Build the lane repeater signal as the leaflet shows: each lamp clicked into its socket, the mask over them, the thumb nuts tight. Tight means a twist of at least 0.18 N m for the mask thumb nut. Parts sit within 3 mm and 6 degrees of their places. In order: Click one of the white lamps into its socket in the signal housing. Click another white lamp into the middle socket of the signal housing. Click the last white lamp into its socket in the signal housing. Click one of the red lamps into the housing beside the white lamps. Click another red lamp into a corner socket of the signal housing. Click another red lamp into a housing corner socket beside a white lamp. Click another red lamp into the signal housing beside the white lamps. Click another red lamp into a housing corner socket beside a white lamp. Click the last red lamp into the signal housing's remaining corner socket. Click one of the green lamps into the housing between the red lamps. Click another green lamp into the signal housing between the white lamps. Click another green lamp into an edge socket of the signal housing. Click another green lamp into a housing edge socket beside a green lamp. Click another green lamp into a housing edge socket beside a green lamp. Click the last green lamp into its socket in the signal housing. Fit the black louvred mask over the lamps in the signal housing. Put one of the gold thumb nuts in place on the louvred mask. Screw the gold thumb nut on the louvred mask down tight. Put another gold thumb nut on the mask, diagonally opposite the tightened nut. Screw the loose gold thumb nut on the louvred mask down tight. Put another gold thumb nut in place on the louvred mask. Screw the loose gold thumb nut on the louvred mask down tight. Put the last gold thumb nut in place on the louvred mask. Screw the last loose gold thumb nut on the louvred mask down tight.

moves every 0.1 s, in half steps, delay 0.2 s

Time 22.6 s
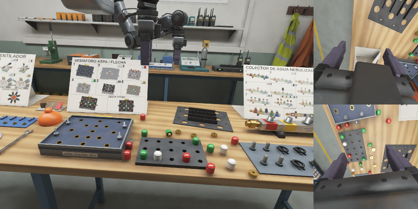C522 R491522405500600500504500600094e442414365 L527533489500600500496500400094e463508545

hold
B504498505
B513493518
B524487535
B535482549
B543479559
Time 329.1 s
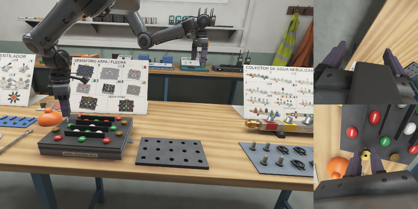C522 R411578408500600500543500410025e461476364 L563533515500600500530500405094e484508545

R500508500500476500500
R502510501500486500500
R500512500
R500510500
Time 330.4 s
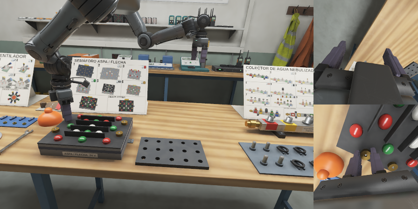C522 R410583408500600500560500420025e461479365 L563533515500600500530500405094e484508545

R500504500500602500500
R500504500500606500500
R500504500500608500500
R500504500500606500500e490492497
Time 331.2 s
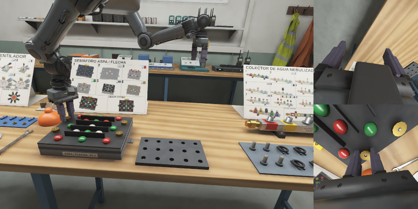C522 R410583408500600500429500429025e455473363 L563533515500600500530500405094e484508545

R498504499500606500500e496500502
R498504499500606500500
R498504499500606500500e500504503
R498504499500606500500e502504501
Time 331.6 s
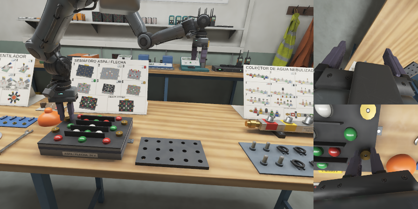C522 R410583408500600500400500502025e454471363 L563533515500600500530500405094e484508545

R498504499500608500500e502504501
R498504499499606502500e500504503
R498504499499606502500e497500500
R498504499500606500500e499504502
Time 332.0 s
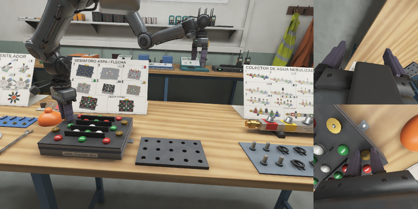C522 R410583408500600500432500574025e454472363 L563533515500600500530500405094e484508545

R498504499500606500500
R498504499500606500500e500502503
R498504499500608500500
R498504499499606502500e500502500
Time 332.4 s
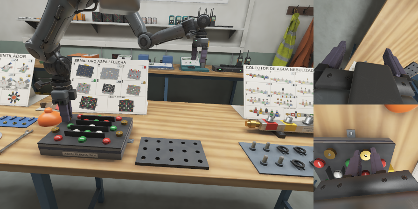C522 R410583408500600500506500600025e454472363 L563533515500600500530500405094e484508545

R500504500500606500500e502506501
R500504500500606500500e499502502
R500504500500606500500e500502503
R500504500500600500500
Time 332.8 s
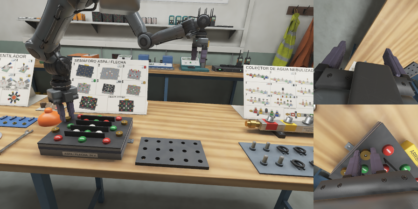C522 R410583408500600500582500557025e454472363 L563533515500600500530500405094e484508545

R500504500500562500500
R500504500500522500500
hold
hold
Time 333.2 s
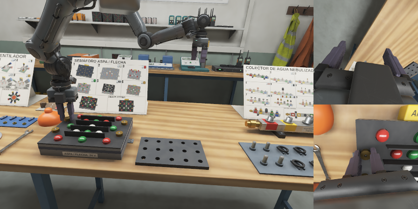C522 R410583408500600500599500514025e453471363 L563533515500600500530500405094e484508545

R500504500500500500514
R500504500500500500509
hold
hold
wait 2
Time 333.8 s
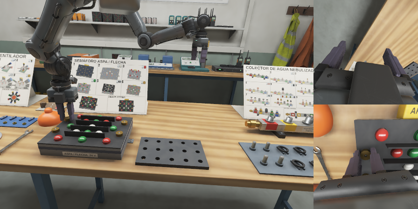C522 R410583408500600500599500513034e453471363 L563533515500600500530500405094e484508545

R500500500500494500500
R500500500500456500500
R500500500500416500500e516516503
R500500500500398500500
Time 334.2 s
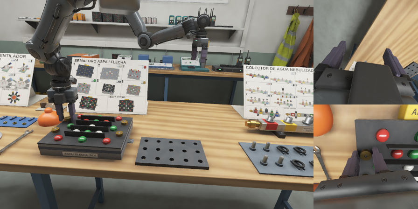C522 R410584408500600500596500527034e453472364 L563533515500600500530500405094e484508545

R500500500500394500500
R500500500500394500500
R500500500500396500500e517516504
R500500500500396500500
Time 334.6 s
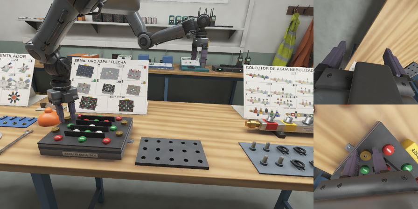C522 R410584408500600500548500588034e456475364 L563533515500600500530500405094e484508545

R500502500499396502500
R498500499499394502500
R500500500500394500500e515518507
R500500500500396500500
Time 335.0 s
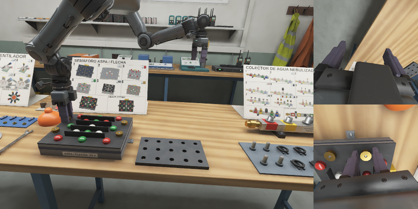C522 R410584408500600500470500596034e460478365 L563533515500600500530500405094e484508545

R502500501500396500500
R500500500500396500500
R500502500500396500500
R499500502500394500500e515518510
